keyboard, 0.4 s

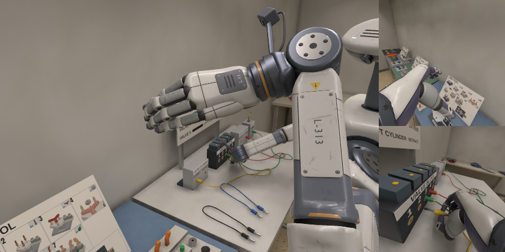R 227 739 1312, -25 86 44, 60 -22 77, 2, tips 18 34 106, 19 58 108, 7 45 63, -10 43 56, -22 42 51. L -17 158 458, -51 67 54, 83 24 50, 96, tips 15 12 123, 21 -106 124, 4 -106 125, -13 -107 122, -28 -104 102. Base. Camera 773, 0 37 93, 100 1 0

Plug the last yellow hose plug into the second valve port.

R> a5 w2 q1 x2
